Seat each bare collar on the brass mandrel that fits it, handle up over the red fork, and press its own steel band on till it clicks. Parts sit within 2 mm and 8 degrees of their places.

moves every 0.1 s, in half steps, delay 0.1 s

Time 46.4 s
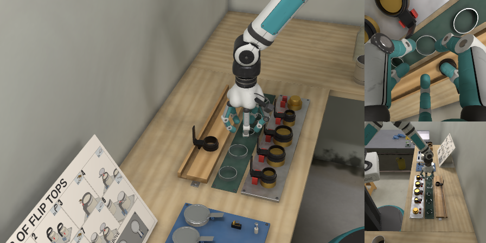C537 R532733546501600500406501535055t500465647i534489647m521528647r479529647l466489647e600593536

R405500535499500503500
R415504532
R442512522
R471520513
R491514505
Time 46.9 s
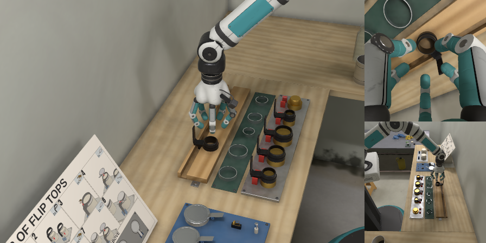C537 R511735554501600500406501535055t500465647i534489647m521528647r479529647l466489647e589607540

R499504503
hold
hold
R502520499
R502542499
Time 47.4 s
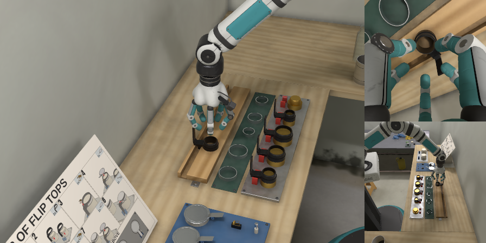C537 R510737554500600500406500535055t500465647i534489647m521528647r479529647l466489647e588609541

R502558499
R502558499500502500500
R504550500
R503534501
R501516502
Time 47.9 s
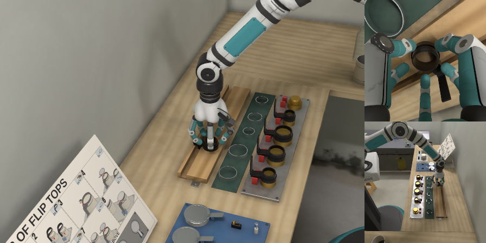C537 R510751554500600500407500536055t500465647i534489647m521528647r479529647l466489647e583617541

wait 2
Rt500502500i498500500m499498500r501499500l502501500
Rt500506500i495501500m497496500r503496500l505502500
hold
Rt500506500i495502500m497496500r503496500l505502500
Rt500506500i495502500m497496500r503496500l505502500
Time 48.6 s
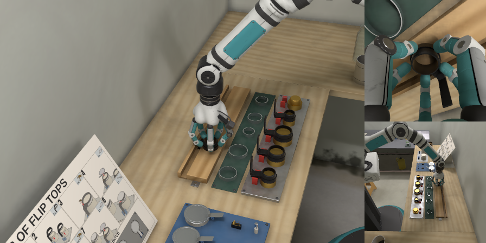C537 R510753554500600500407500536047t500469647i531490647m519525647r481526647l470490647e582619541

Rt500506500i495502500m497496500r503496500l505502500
Rt500501500i494502500m499500500r501498500l506502500
Rt500504498i496501498m497496498r502496498l504501498
Rt500507497i492502496m494491496r505492496l509502496
Rt500511495i488504493m491487493r508489494l513503493
Ri487504494r508489494l513504494
hold
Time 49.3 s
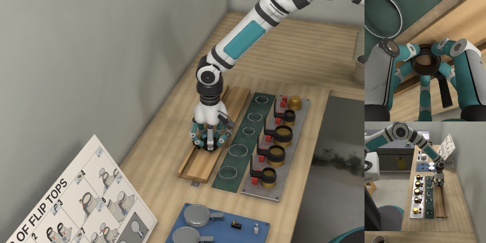C537 R510753554500600500407500536040t500473647i526492646m517523647r483523647l474492647e582619541

Ri488503495m492489494
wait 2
R503478501
R503456501
R510430506
R524416515
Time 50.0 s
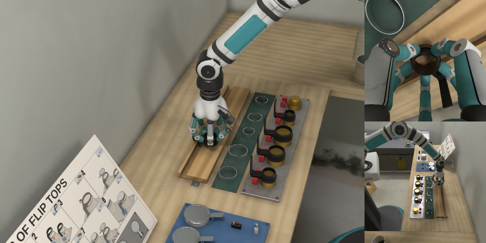C537 R510747554500600500407500536040t500473647i526492646m517523647r483523646l474492647e584616541

R544418531
R565434545
R579458555
R587478560
R590492563
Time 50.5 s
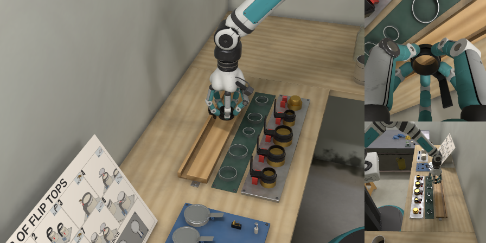C537 R526730565500600500407500536040t500473647i526492646m517523647r483523646l474492647e596599545

R593496564
R593498564
R592498562
R590500563
R592500562
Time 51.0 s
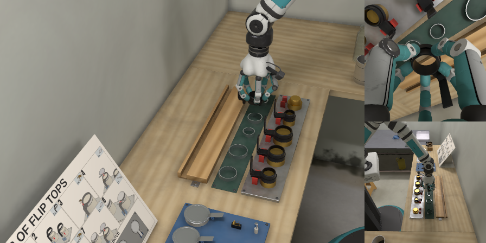C537 R550730582500600499407500536040t500473647i526492646m517523647r483523646l474492647e608590553

R592498562
R590498563
R592504562
R588512559
R580528553
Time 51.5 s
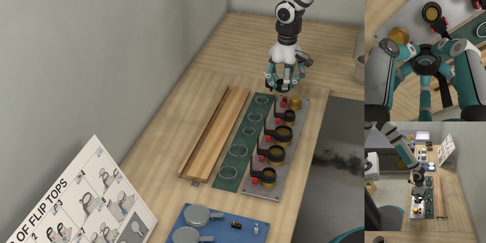C537 R574731599500600499407500536040t500473647i526492646m517523647r483523646l474492647e619585561

R566544544501500497500
R542550528
R517544511
R504524500
R501506497
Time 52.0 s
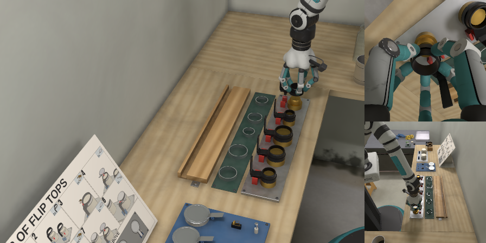C537 R586742607501600499407501536040t500473647i526492646m517523647r483523646l474492647e621590571

hold
R502498499
R502500499
R502514499501502502500
R502528499l513503494
R502530499
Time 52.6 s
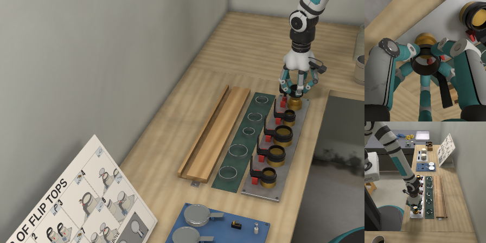C537 R586743607500600500407500536040t500473647i526492646m517523647r483523646l474492647e619591572

R502526499
R502522499
R502518499t500507497i491503497m494491496r506492497l510502496
R500510500t500503499i497501499m498497499r502497499l503501499
R502502499t500499500i500500499m500501500r500501500l499500500
